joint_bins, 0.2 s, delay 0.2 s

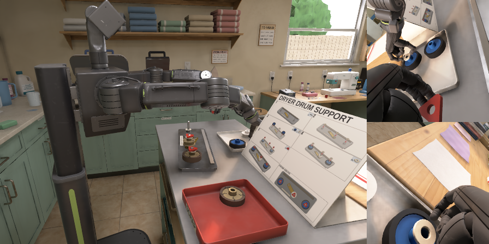R joints 94 27 -115 64 -112 50 -113, 703 -210 34, 0 0 -100, 97 -26 0, 22, tips 13 15 91, 13 63 91, 5 37 61, -8 34 53, -18 33 49. L joints 91 20 -94 52 124 -67 -60, 633 65 111, 0 0 -100, -10 99 0, 29, tips 13 -19 104, 20 -60 106, 5 -61 105, -9 -36 47, -18 -35 43. Torso joints 716. Base. Camera -36 -900 434, 42 85 -31, 90 -45 -1

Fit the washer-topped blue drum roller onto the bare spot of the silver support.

127 127 128 127 127 127 129 71 128 128 128 128 128 128 128 128 128 128 128 129 128 128 128 128 128 128 128 128 128 128 45 128 128 128 128 128 128 128 128 128 128 128 128 128 128 128 128 128 128 128
